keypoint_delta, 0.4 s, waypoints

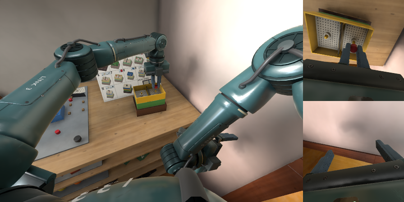R 249 395 184, 91 33 25, 24 -91 33, 110. L 23 345 506, 0 100 -1, 96 1 27, 17. Base. Camera 488, 0 67 74, 100 0 0

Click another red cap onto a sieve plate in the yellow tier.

R500500500 L500519502484499495516499504 B500500500
